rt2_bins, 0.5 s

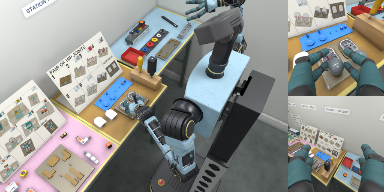R 326 -329 520, 84 46 -29, 49 -87 7, 112, tips 19 -66 131, 19 66 131, -19 66 131, -19 -66 131. L 428 34 79, 71 -41 -57, -51 -86 0, 32, tips 19 24 131, 19 -24 131, -19 -26 132, -19 26 132. Base. Camera -69 662 1155, 34 -52 -79, -84 -55 0

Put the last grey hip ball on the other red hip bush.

0 128 128 128 128 128 128 0 128 128 128 128 128 128 128 128 128 128 128 128 129 128 127 128 128 128 182 128 128 128 128 128 128 128 130 127 128 125 127 128 128 128
